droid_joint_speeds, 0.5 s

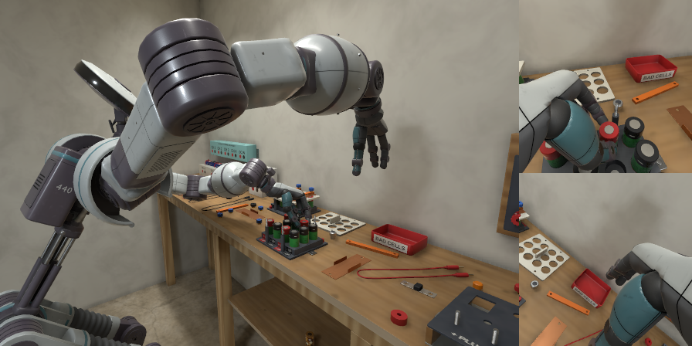R joints 59 118 -21 103 115 -54 2, 583 -637 312, 0 0 -100, 100 0 0, 119, tips 21 -14 152, 30 130 154, 6 130 155. L joints 101 1 -75 104 34 -79 96, 604 -392 75, -9 -51 -85, -99 17 1, 15, tips 22 -36 153, 23 -87 155, 9 -56 79. Torso joints 343. Base. Camera -193 -966 464, 70 69 -20, 70 -72 -3

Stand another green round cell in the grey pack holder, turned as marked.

[0.00, 0.00, 0.00, 0.00, 0.00, 0.00, 0.00, 0.00, 0.000, 0.000, 0.000, 0.000, 0.000, 0.000, 0.000, 0.000, 0.000, 0.01, 0.00, 0.01, 0.00, 0.01, -0.01, 0.00, 0.80, 0.000, 0.014, 0.000, -0.001, 0.001, -0.002, -0.001, 0.001, 0.025, 0.000, 0.000, 0.000, 0.000]
